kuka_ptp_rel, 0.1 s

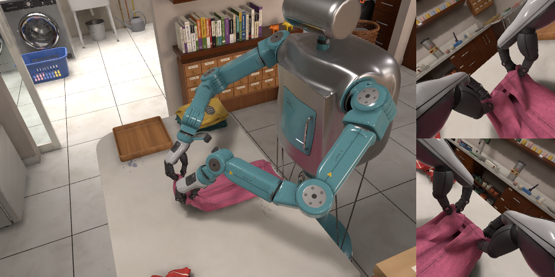R joints 66 26 -72 90 39 -61 55, 573 -55 72, -3 18 -98, 98 21 1, 0, tips 16 41 123, 21 57 125, 4 55 124. L joints 60 25 -64 91 36 -64 51, 572 56 73, -3 -18 -98, -98 21 -1, 0, tips 16 -42 123, 21 -56 125, 4 -57 125. Torso joints 302. Base. Camera 716 799 899, -23 -76 -61, -94 34 -7

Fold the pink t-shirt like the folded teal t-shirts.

R: PTP_REL {A1 0.48, A2 1.03, A3 -0.10, A4 3.26, A5 -0.76, A6 -1.57, A7 1.16}
L: PTP_REL {A1 0.07, A2 0.96, A3 0.12, A4 3.30, A5 -0.99, A6 -1.57, A7 0.95}
